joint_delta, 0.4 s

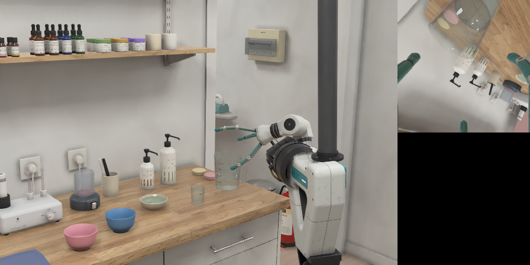R joints -30 21 119 127 -101 90 70, 110 -679 208, 71 -58 -40, 61 79 -7, 175, tips 0 -96 200, 83 48 200, -83 48 200. Torso joints 312. Base. Camera 593 1285 730, -17 -96 -23, -98 17 1

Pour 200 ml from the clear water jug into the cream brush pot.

R639333532479540421309500t500500500i500500500m500500500 B500500500
